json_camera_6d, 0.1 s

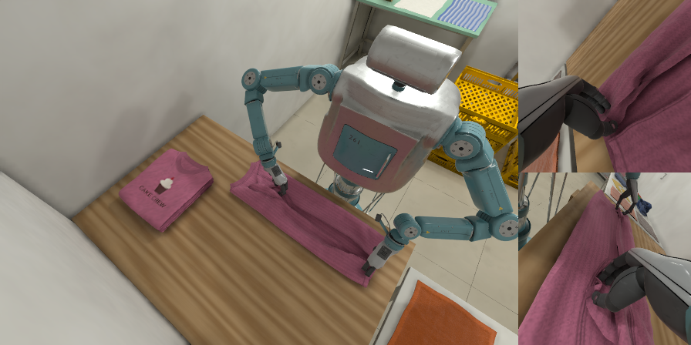R 86 66 1208, 0 56 83, 56 69 -46, 25, tips 16 30 123, 21 68 124, 4 72 124. L 415 348 1022, 1 56 83, 65 -63 43, 26, tips 15 -28 124, 21 -68 125, 4 -70 125. Base. Camera 1864, 0 -56 -83
{"right": {"position": [0.086, 0.066, 1.208], "rotation": [0.828, -0.464, 0.314, 0.561, 0.688, -0.461], "gripper": 0.025, "thumb": [0.016, 0.030, 0.123], "index": [0.021, 0.068, 0.124], "middle": [0.004, 0.072, 0.124]}, "left": {"position": [0.415, 0.348, 1.022], "rotation": [-0.761, -0.532, 0.371, 0.649, -0.631, 0.426], "gripper": 0.026, "thumb": [0.015, -0.028, 0.124], "index": [0.021, -0.068, 0.125], "middle": [0.004, -0.070, 0.125]}, "base": [0.000, 0.000, 0.000]}

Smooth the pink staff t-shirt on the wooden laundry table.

{"right": {"position": [0.086, 0.066, 1.208], "rotation": [0.828, -0.464, 0.314, 0.561, 0.688, -0.460], "gripper": 0.026, "thumb": [0.015, 0.027, 0.124], "index": [0.021, 0.067, 0.124], "middle": [0.004, 0.070, 0.125]}, "left": {"position": [0.415, 0.348, 1.022], "rotation": [-0.761, -0.532, 0.370, 0.649, -0.631, 0.426], "gripper": 0.014, "thumb": [0.016, -0.036, 0.122], "index": [0.021, -0.062, 0.124], "middle": [0.004, -0.066, 0.124]}, "base": [0.000, 0.000, 0.000]}
